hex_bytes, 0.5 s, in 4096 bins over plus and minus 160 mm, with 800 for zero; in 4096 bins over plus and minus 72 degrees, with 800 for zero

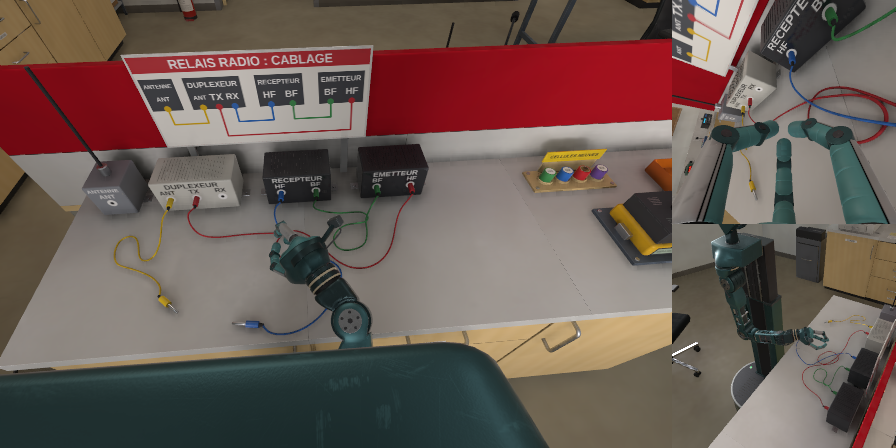R -117 566 395, -55 44 71, 26 90 -36, 14, tips 0 -16 151, 13 7 150, -13 8 150. Base. Head 86 52. Camera 653, 0 79 61, 100 0 0

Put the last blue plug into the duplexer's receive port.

5AEA5646373F5CD679D63800800800800800800800800800800800800800800
